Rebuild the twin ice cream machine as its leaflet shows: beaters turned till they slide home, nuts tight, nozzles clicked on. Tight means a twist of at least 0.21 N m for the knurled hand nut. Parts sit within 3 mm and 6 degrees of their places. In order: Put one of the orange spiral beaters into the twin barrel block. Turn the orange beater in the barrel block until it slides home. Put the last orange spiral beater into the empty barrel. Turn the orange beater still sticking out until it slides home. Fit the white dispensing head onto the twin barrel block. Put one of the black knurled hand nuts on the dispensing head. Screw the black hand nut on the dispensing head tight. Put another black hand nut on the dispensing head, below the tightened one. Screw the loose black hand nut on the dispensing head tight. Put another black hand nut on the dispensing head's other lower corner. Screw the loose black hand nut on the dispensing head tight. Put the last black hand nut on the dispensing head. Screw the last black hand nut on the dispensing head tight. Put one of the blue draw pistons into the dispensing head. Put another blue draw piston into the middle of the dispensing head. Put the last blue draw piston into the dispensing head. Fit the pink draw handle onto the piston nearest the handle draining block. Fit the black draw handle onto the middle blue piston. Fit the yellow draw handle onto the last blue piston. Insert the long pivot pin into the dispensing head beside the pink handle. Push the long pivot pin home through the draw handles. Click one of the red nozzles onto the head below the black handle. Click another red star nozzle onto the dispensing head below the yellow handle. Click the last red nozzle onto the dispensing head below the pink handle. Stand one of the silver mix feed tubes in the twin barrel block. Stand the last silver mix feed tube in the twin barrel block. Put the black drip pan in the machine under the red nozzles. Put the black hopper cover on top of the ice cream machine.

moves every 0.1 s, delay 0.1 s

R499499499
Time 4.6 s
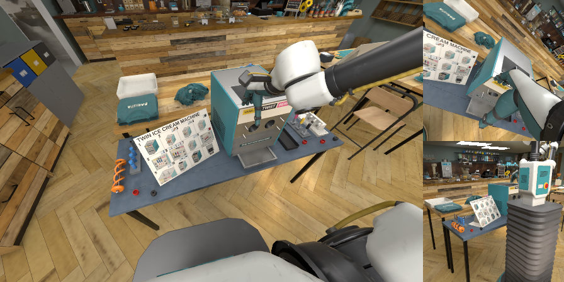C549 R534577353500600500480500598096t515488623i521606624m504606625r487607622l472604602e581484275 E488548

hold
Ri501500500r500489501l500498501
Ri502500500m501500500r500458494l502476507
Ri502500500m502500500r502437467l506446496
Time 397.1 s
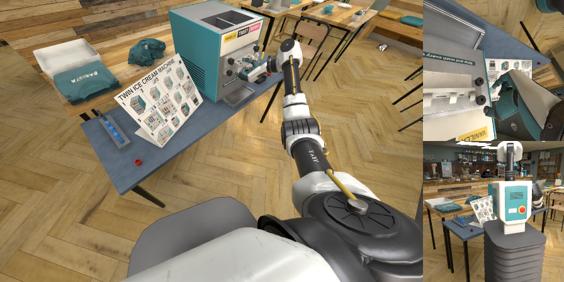C557 R537591421432499573460584463041t515509626i517586627m506544589r490540566l478539560e569586315 E480552

Rt500478497i506519497m501559536
Rt500487497i505512497m502544517
Rm501525501
Rm500511499
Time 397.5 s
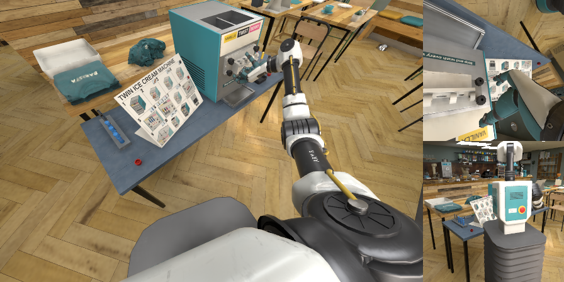C557 R537591421432499573460584463096t515488623i523605624m506599625r490540566l478539560e569586315 E480552

Rm500507500
hold
hold
R505500491501496496500t500516501i500488501m500488500
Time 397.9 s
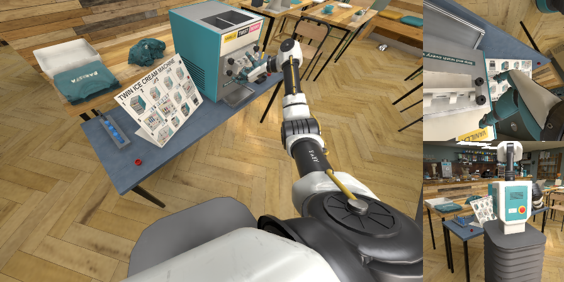C557 R537591421432499573460584463096t515488623i523606624m506606625r490540566l478539560e569586315 E480552

R511502484502492491500
R519505475504487485500t500514500i500487500m500488500
R524506469505483481500t500511500i500489500m500488500
R527508464505481479500t500514500i500488500m500488500
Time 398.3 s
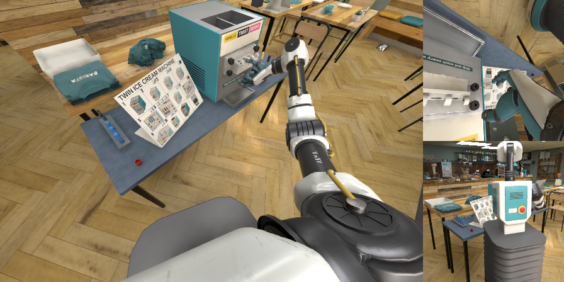C557 R543594412422510562482591463069t515506624i523589625m506591625r490540566l478539560e574586313 E480552

R527508464505480478500t500515500i500488500m500488500
R526508464506480479500t500512500i500488500m500488500
R526508465506480479500i500489500m500488500
R526508464505480478500t500501500i500495500m500495500
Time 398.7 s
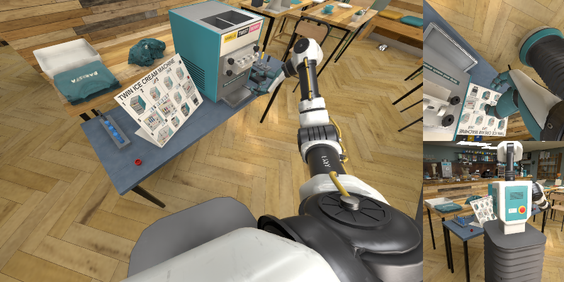C557 R554599398414530541518594470038t515522624i523574625m506575625r490540566l478539560e583586307 E480552

R526508464505480478500t500498500i500499500m500498500
R525507464505480478500t500504499i500497499m500498499l500500499
R524508465505481479500t500502500i500498500m500497500l501500500
R519506470505484482500t501506499i500497499m500497499l501500499
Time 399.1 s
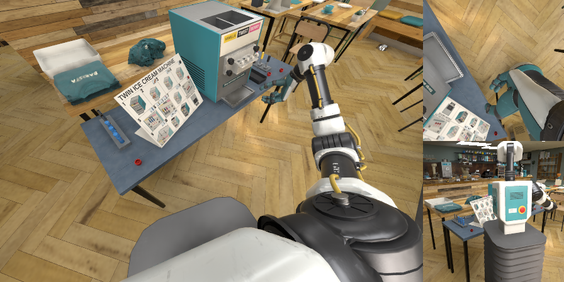C557 R564604383418554521552584486032t515524624i523570625m506571625r490540566l479539559e593585299 E480552

R513504478503488487500t500499500i500501500m500501500l500499500
R507501488t500505500i500498500m500498500r500500499l500500499
R502499495500498498500t500498501i500501501m500500501r500500501l500500501
Rr500500501
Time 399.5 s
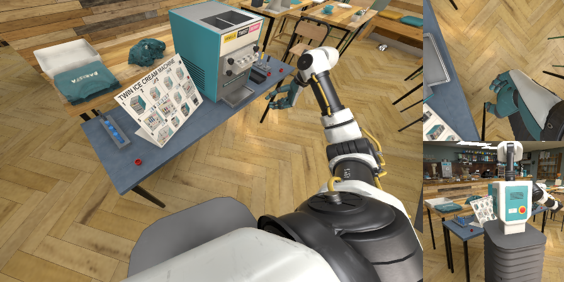C557 R568606377423562514562578495028t515526624i523569625m506570625r490540565l479539559e598583295 E480552

hold
hold
B500501503
B499503510
B498505521
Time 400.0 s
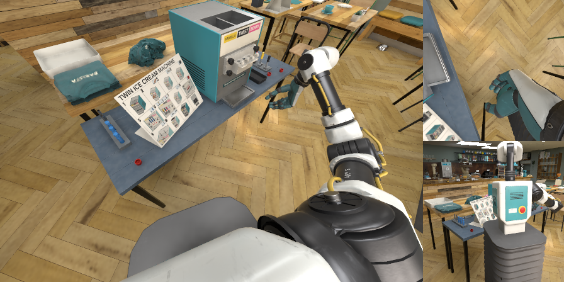C557 R568606377423562514562578494032t515524625i523570626m506570626r490540566l479539560e597583295 E480552

R498498498 B497508533
B497511544
B496514554
B495516562
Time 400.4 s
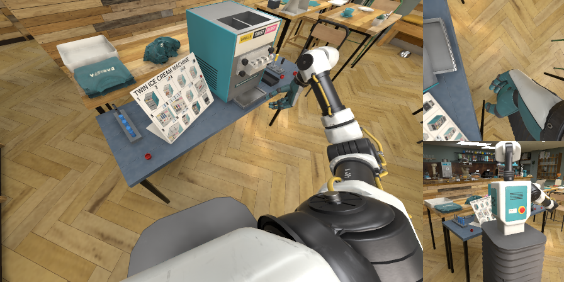C557 R568606377423562514562578494032t515524625i523570626m506570626r490540566l479539560e595583296 E480552

B494517569
B493518573
B493520578
B493520579
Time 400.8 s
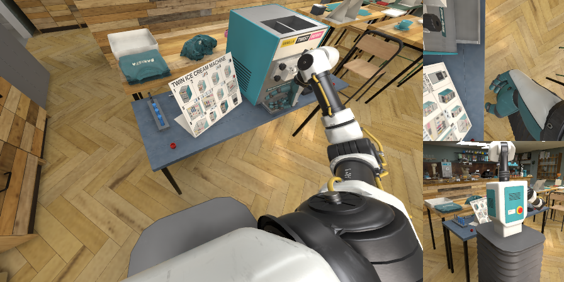C557 R568606377423562514562578494032t515524625i523570626m506570626r490540566l479539560e595583296 E480552

B493520580
B493519577
B493518573
B494517568
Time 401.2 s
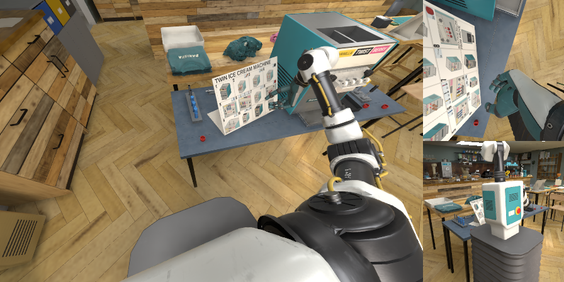C557 R568606377423562514562578494032t515524625i523570626m506570626r490540566l479539560e596583296 E480552

B495516561
B495514553
B496511543
B498508532
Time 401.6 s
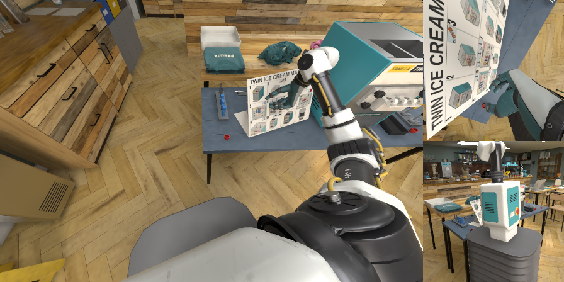C557 R569606377423562514562578494032t515524625i523570626m506570626r490540566l479539560e597583295 E480552

B499505521
hold
hold
hold
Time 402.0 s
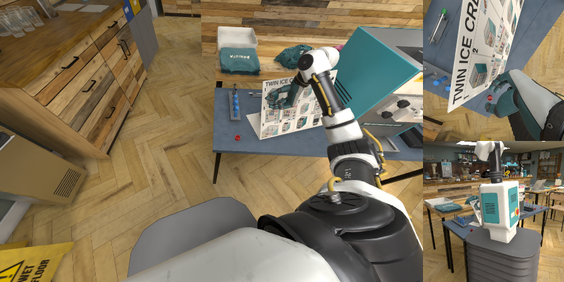C557 R569606377423562514562578494032t515524625i523570626m506570626r490540566l479539560e599583295 E480552

hold
hold
R487497496503496497500
R474496494506492494500
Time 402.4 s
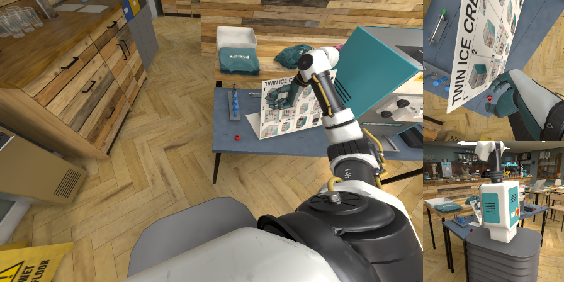C557 R568606377423562514562578495032t515524625i523570626m506570626r490540566l479539560e598584295 E480552

R457497491511486491500
R447499491515483490500
R447502495518482490500
R454506502518483491500
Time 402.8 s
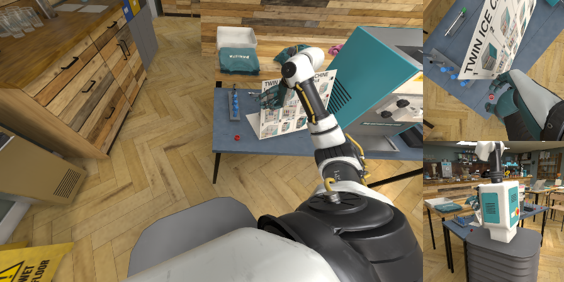C557 R551606374429569511570569520032t515524625i523570626m506570626r490540566l479539560e587597296 E480552

R465510511515485490500
R474512518512487488500
R481514523509488485500
R485514525506489482500
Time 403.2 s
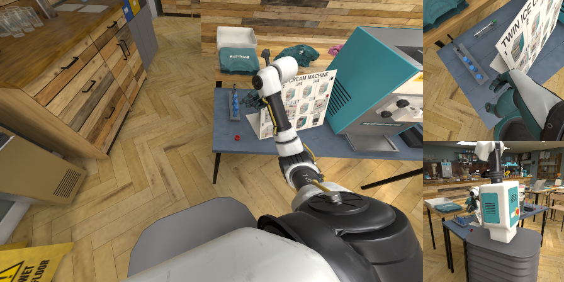C557 R539611380437577511572552547032t515523625i523570626m506570626r490540566l479539560e562609299 E480552

R488513525503490478500
R489511526501491475500
R493510525499491473500
R497508525498491472500
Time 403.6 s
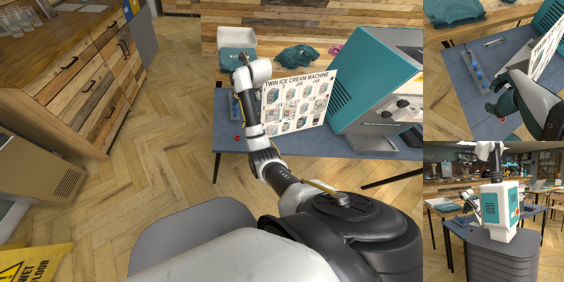C557 R535617390461592506576528559032t515523625i523570626m506570626r490540566l479539560e539608305 E480552

R502506521498492474500
R504504517499494478500
R505502512500495484500
R503501508500497489500
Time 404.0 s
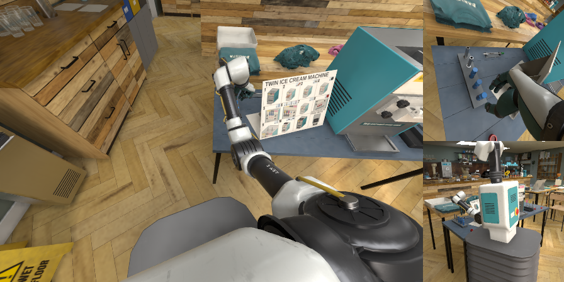C557 R537620398493600500574505567032t515523625i523570626m506570626r490540566l479539560e530603308 E480552

R502500504500498494500
hold
hold
hold
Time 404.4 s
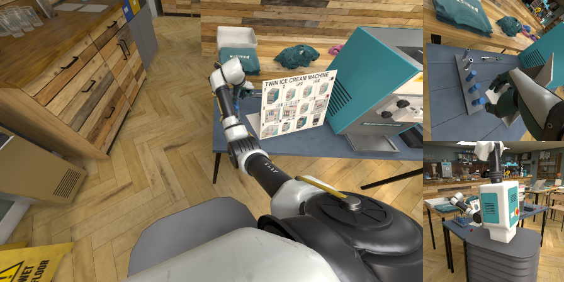C557 R538621400500600500573500569032t515523625i523570626m506570626r490540566l479539560e529603308 E480552

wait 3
R500503498
R500510498500501500500
R500518498
R500521498
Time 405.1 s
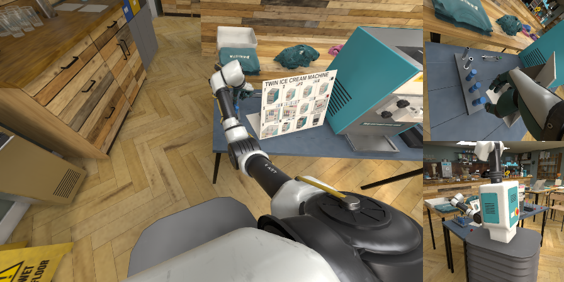C557 R538625400500600500573500568032t515523625i523570626m506570626r490540566l479539560e529604307 E480552

R501522498
R500518499
R500515499
R499513498
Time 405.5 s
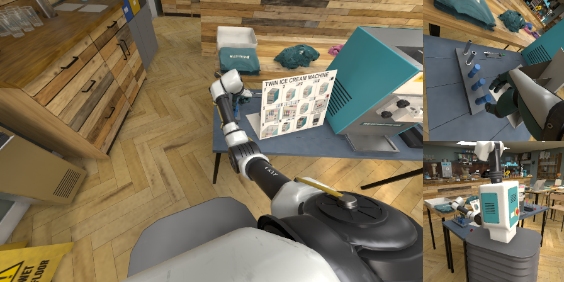C557 R538633399500600500573500568032t515523625i523570626m506570626r490540566l479539560e530606305 E480552

R500509498
R500506499
R500502499
hold
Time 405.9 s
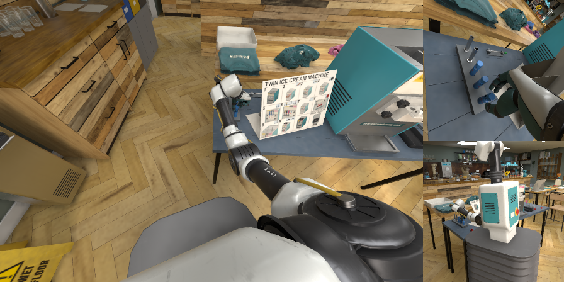C557 R538637399500600500573500568032t515523625i523570626m506570626r490540566l479539560e530607304 E480552

hold
Rt500506500i500494500m500495500
hold
Rt500506500i500494500m500494500
Rt500505500i500494500m500494500
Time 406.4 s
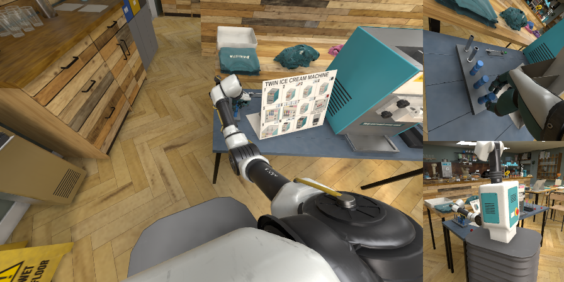C557 R538637399500600500573500568021t515529625i523565626m506565626r490540566l479539560e530607304 E480552

Rt500505500i500494500m500494500
Rt500505500i500494500m500494500
Rt500502499i500498499m500499499
Rt500508497i500496498m500498498r500500499l500500499
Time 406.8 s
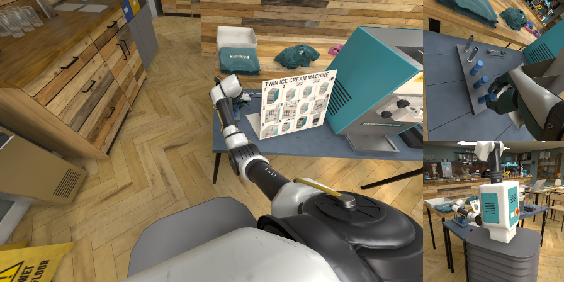C557 R538637399500600500573500568015t515531625i524560626m506560626r490540566l479539560e530607304 E480552

Rt501513496i499494498m500495498r500500497l500500497
Rt501516495i499492498m500493497l501500497
Rr500500497
Ri498492497r500500497l501501497
